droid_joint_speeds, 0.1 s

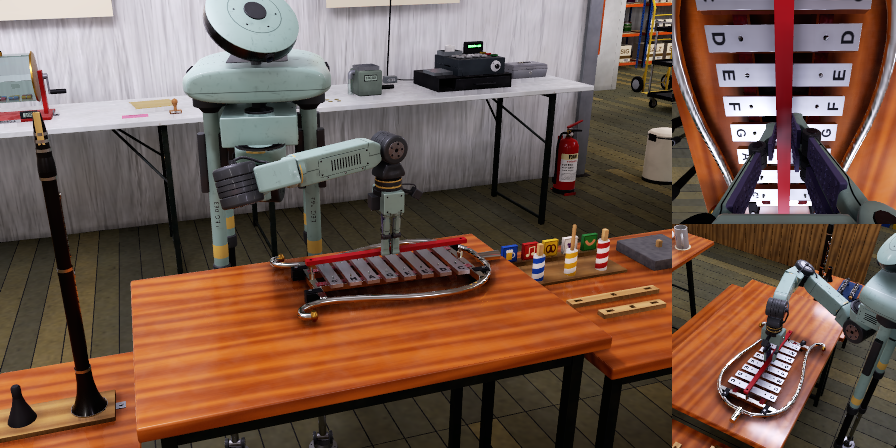R joints 12 104 -75 123 -70 94 12, 457 305 87, 0 0 -100, 98 20 0, 17. Torso joints 575. Base. Camera 1964 75 719, -93 6 -35, 8 100 -2

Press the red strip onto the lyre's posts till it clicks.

[0.00, -0.04, -0.07, 0.04, -0.07, -0.05, 0.01, 0.94, 0.000, 0.000, 0.000, 0.00]
